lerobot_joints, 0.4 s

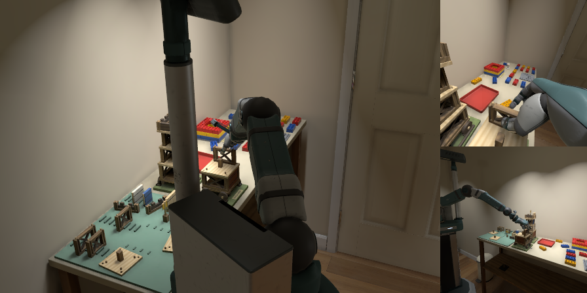R joints -59 56 67 7 45, 439 691 174, -19 50 -84, 91 41 4, 13, tips 16 27 124, 15 67 125, 6 44 72. Torso joints 676. Base. Camera -489 -520 931, 54 72 -44, 79 -61 -3
{"j1.pos": -58.7, "j2.pos": 55.8, "j3.pos": 67.5, "j4.pos": 7.3, "j5.pos": 44.8, "grip.pos": 14, "thumb_x.pos": 15.7, "thumb_y.pos": 27.0, "thumb_z.pos": 123.8, "index_x.pos": 15.4, "index_y.pos": 66.8, "index_z.pos": 125.5, "middle_x.pos": 6.3, "middle_y.pos": 43.8, "middle_z.pos": 71.7, "t1.pos": 676.5, "forward.pos": 0.0, "left.pos": 0.0, "turn_left.pos": 0.0}

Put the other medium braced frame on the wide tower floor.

{"j1.pos": -59.7, "j2.pos": 51.2, "j3.pos": 70.1, "j4.pos": 9.1, "j5.pos": 44.8, "grip.pos": 14, "thumb_x.pos": 15.7, "thumb_y.pos": 26.8, "thumb_z.pos": 123.9, "index_x.pos": 15.3, "index_y.pos": 66.3, "index_z.pos": 125.4, "middle_x.pos": 6.3, "middle_y.pos": 43.8, "middle_z.pos": 73.7, "t1.pos": 676.5, "forward.pos": 0.0, "left.pos": 0.0, "turn_left.pos": 0.0}
